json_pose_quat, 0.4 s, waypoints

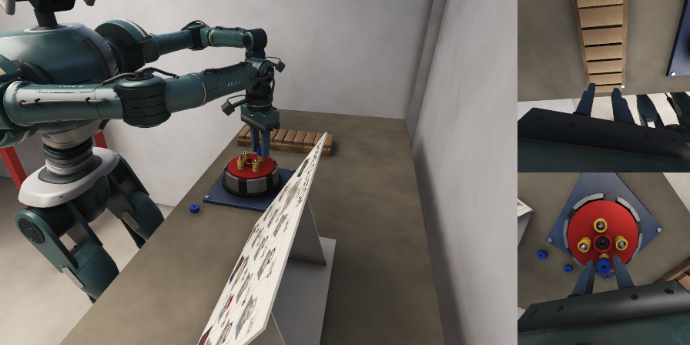R 487 120 113, 0 0 -100, -79 61 0, 32. L 395 394 138, 0 0 -100, -31 -95 0, 30. Base. Camera 723 -651 531, -26 81 -52, 96 28 -3
{"right": {"position": [0.487, 0.120, 0.113], "rotation": [0.001, 0.440, -0.898, 0.001], "gripper": 0.032}, "left": {"position": [0.395, 0.394, 0.138], "rotation": [0.000, -0.988, 0.155, 0.001], "gripper": 0.030}, "base": [0.000, 0.000, 0.000]}

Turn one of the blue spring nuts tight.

{"right": {"position": [0.487, 0.120, 0.112], "rotation": [0.001, 0.301, -0.954, 0.000], "gripper": 0.002}}
